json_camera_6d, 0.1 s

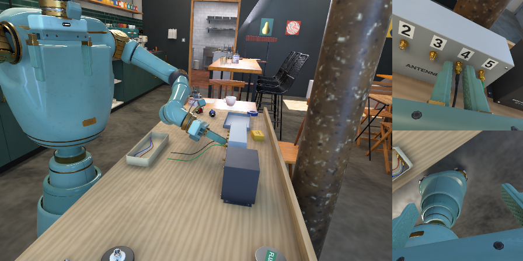R -309 -137 588, -5 94 35, -50 28 -82, 110. L 94 38 869, 87 48 -10, -17 11 -98, 15. Base. Camera 1255, 5 -94 -35
{"right": {"position": [-0.309, -0.137, 0.588], "rotation": [0.866, 0.216, -0.452, -0.498, 0.277, -0.822], "gripper": 0.110}, "left": {"position": [0.094, 0.038, 0.869], "rotation": [0.460, -0.870, -0.179, -0.172, 0.111, -0.979], "gripper": 0.015}, "base": [0.000, 0.000, 0.000]}

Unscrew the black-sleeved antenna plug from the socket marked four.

{"right": {"position": [-0.309, -0.137, 0.588], "rotation": [0.866, 0.216, -0.452, -0.498, 0.278, -0.821], "gripper": 0.110}, "left": {"position": [0.094, 0.038, 0.869], "rotation": [0.377, -0.713, -0.591, -0.188, 0.566, -0.803], "gripper": 0.015}, "base": [0.000, 0.000, 0.000]}
